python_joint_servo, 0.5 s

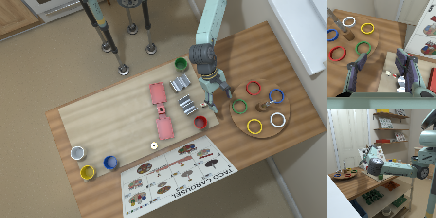R joints -57 102 77 110 110 74 -59, 840 2 141, 68 0 -73, 0 -100 0, 75. Torso joints 619. Base. Camera 849 -309 1120, -13 11 -99, 62 78 0
arm.servo_j([-1.000, 1.780, 1.336, 1.927, 1.918, 1.290, -1.021])
arm.gripper.move(0.075)
torso.move(0.619)
base.move(0.000, 0.000, 0.000)

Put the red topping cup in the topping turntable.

arm.servo_j([-0.830, 1.759, 1.395, 1.919, 1.930, 1.266, -1.027])
